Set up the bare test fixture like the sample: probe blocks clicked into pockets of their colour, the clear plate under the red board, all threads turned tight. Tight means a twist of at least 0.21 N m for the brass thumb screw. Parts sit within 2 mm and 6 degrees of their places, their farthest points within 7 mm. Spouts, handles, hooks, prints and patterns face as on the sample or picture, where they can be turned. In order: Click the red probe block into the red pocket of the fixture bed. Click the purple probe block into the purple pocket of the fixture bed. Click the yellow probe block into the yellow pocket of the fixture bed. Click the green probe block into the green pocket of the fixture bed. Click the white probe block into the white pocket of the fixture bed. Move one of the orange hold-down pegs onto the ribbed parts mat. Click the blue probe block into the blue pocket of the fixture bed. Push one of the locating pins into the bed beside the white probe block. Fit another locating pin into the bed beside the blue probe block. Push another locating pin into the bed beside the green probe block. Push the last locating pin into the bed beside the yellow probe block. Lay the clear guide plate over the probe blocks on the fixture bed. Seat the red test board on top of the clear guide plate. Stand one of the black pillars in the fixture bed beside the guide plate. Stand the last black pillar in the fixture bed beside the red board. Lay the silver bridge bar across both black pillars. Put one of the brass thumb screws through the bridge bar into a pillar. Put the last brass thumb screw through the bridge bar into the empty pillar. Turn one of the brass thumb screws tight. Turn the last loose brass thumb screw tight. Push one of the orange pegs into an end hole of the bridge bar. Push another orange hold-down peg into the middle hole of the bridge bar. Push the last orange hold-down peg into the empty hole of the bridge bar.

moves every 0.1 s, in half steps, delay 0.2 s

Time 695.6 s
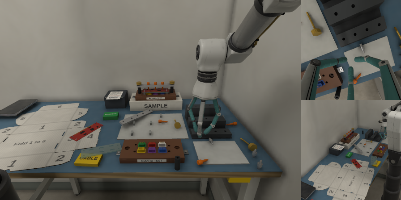C524 R547593383499600501558501418023t500482700i516509700m485509700e545468309

R518500503
hold
hold
R498498499502500499500
hold
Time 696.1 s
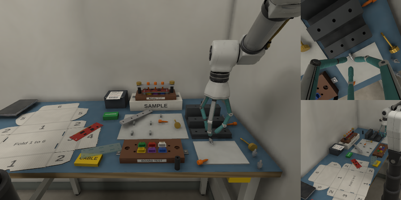C524 R557594385500600502549501413023t500482700i516509700m485509700e545470311

hold
hold
R495506497
R495518497
R497534497500498500500
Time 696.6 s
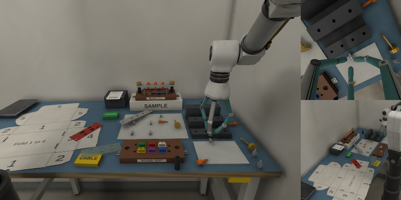C524 R557595386500600502549502413023t500482700i516509700m484509700e545470311

R497544497
R497544497
R498538499
R496526499
R497518497
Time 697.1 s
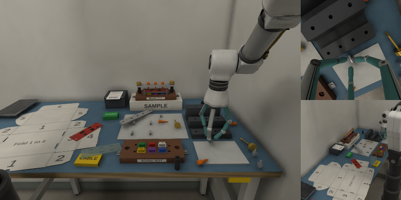C524 R557602385500600502549502413023t500482700i516509700m484509700e545473313

hold
hold
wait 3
Rt500505500i495498500m504498500
hold
Rt500506500i495497500m504498500
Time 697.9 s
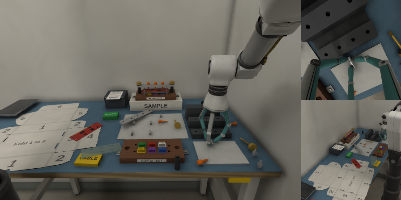C524 R557605385500600502549502413023t500482700i516509700m485509699e545476315

Rt500505500i495497500m504498500
Rt500501500i499499500m504498500
Rt500503499i496497498m503498499
R496500499t500508497i490493496m508496497
Rt500513495i484490493m513493494
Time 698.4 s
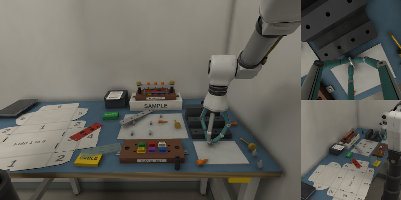C524 R557605385500600502549502413013t500488700i512508700m489506700e545476315

R496494499500502500500t500513495i483490493m514493494
R498488499500504500500i483489493
R499480496500510500500t500511496
R501474496500518500500i484489493
R502472493500530500500
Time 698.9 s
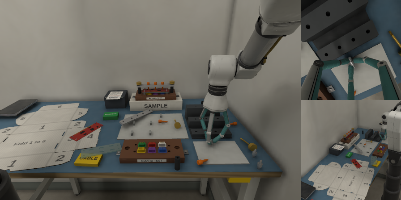C524 R556605385500600502549502413010t500490699i511507699m491506699e545476315

R505476490500540500500
R507480488499546498500
R507484488498548499500
R506484486498550499500
R508486485500550500500
